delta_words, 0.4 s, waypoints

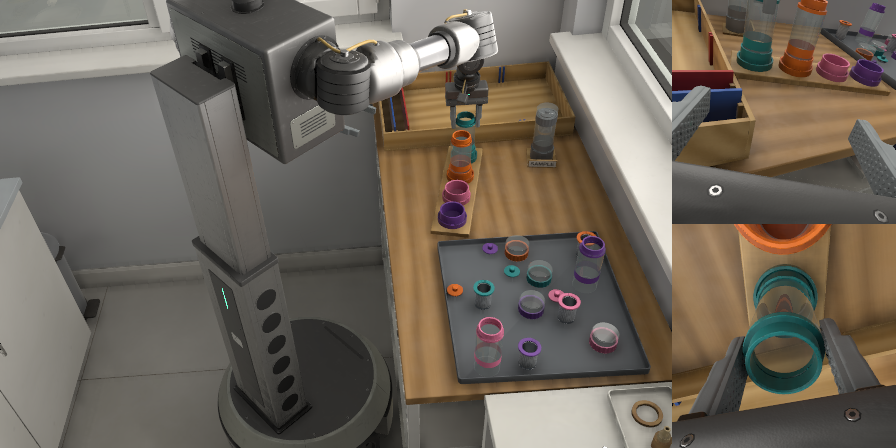R 259 1170 1655, 1 100 0, -100 1 3, 55. L -25 1192 1730, 89 17 -42, -43 0 -90, 110. Base. Camera 1305, -6 68 74, 100 9 0

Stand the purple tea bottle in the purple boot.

R right 0 open 16 L right 0 B500500500
